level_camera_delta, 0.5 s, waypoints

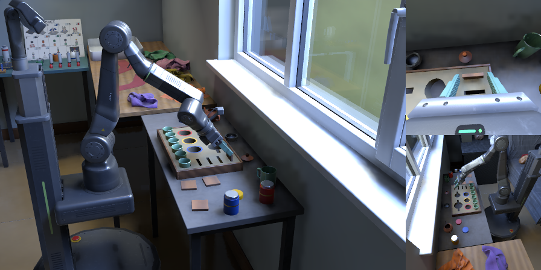R 92 764 1532, 63 75 18, 27 1 -96, 65. Base. Camera 1584, 0 42 91, 100 0 0

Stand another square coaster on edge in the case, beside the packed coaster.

R450450440489506557503 B500500501
